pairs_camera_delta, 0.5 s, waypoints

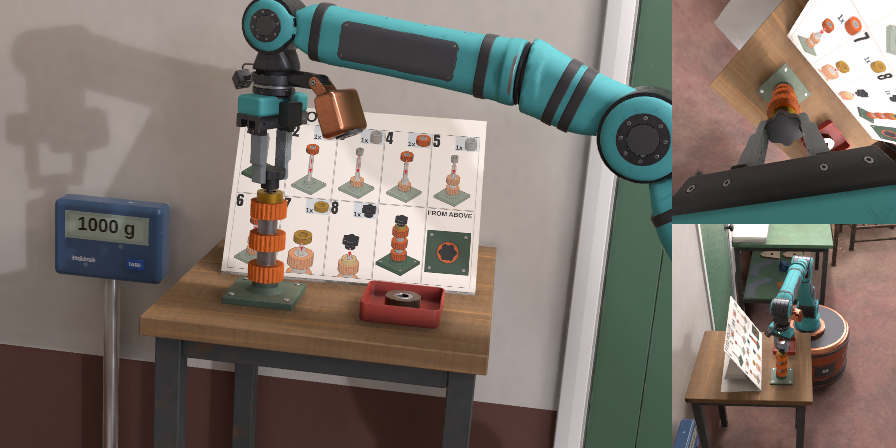R -100 -77 1643, -6 97 24, 61 -16 78, 42. Base. Camera 528, 6 -97 -24

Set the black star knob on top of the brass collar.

position x=+0 y=+1 z=+0 rotation rx=-3.5 ry=+55.5 rz=+13.8 grip=-10 | base forward=+0 left=+0 turn_left=+0.0
